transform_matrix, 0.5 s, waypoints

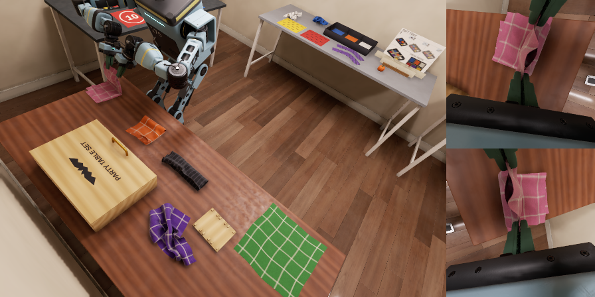R 457 -52 121, 42 21 -88, 90 0 43, 3. L 457 48 128, 42 -22 -88, -90 0 -43, 2. Base. Camera 1065 1127 1005, -57 -30 -76, -64 75 19
right matrix: -0.092 0.901 0.424 0.457 0.979 0.004 0.205 -0.052 0.183 0.434 -0.882 0.121; gripper: 0.003
left matrix: -0.090 -0.901 0.424 0.457 -0.976 -0.005 -0.217 0.048 0.198 -0.434 -0.879 0.128; gripper: 0.002
base: 0.000 0.000 0.000

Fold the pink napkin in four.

right matrix: -0.082 0.923 0.375 0.466 0.978 0.003 0.208 -0.052 0.191 0.384 -0.903 0.118; gripper: 0.002
left matrix: -0.079 -0.924 0.375 0.466 -0.976 -0.005 -0.218 0.048 0.203 -0.383 -0.901 0.125; gripper: 0.001
